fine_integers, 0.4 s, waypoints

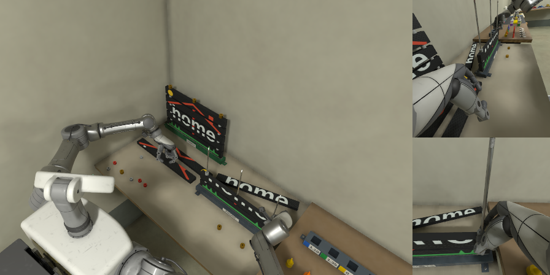R 641 -399 144, 23 44 -87, 89 -46 0, 4, tips 17 36 122, 18 66 124, 7 47 73, -11 45 65. L 639 195 129, -39 -19 -90, -50 86 4, 15, tips 16 -29 123, 17 -73 124, 7 -47 80, -11 -43 71. Base. Camera -131 -519 1270, 62 39 -68, 56 -83 4
64065,-39861,14413,-23978,-14494,-6331,438,1726,3600,12238,1838,6613,12375,696,4704,7334,-1075,4500,6520,63925,19496,12864,7137,-25969,1134,1492,1609,-2892,12253,1741,-7331,12400,697,-4677,7972,-1102,-4336,7099,0,0,0

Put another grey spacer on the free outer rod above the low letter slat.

64091,-39845,14202,-23987,-14488,-6342,581,1726,3500,12235,1838,6712,12374,695,4710,7353,-1075,4497,6483,62010,26445,10892,1876,-26518,-61,1503,1580,-2827,12252,1738,-7320,12394,696,-4684,7988,-1103,-4366,7076,-2,10,2
